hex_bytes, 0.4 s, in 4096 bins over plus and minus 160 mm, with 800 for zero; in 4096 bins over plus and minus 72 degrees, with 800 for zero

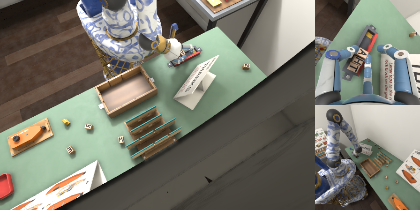R 101 692 559, 59 74 33, 55 -7 -83, 33, tips 0 -32 147, 30 17 147, -6 5 147. Camera 736, -3 91 40, 100 3 0

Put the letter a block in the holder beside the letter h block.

7A67F5827800800800DF3800800800800800800800800800
